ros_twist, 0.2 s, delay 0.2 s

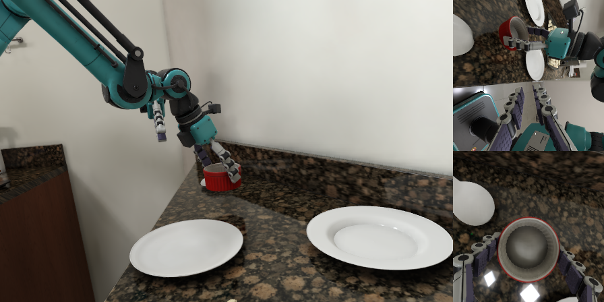R 669 13 998, 40 14 -91, 32 -95 0, 92. L 544 160 1103, -3 -84 -54, -1 -54 84, 18. Camera 466 -754 1230, 27 94 -22, 95 -29 -10

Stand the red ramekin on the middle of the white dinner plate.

right_twist: {linear: {x: 0.025, y: -0.041, z: 0.000}, angular: {x: -0.01, y: 0.01, z: -0.04}}
right_gripper: {position: 0.076}
left_twist: {linear: {x: -0.003, y: -0.017, z: -0.014}, angular: {x: 0.00, y: 0.00, z: 0.00}}
left_gripper: {position: 0.018}
